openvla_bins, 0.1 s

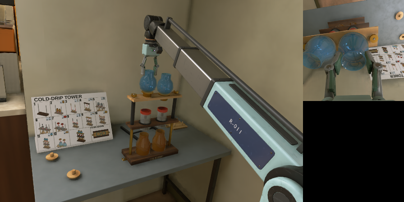R -12 -140 1065, -9 94 32, -90 5 -42, 51. Camera 1433, 9 -95 -32

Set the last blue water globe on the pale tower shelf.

128 130 129 128 128 128 102
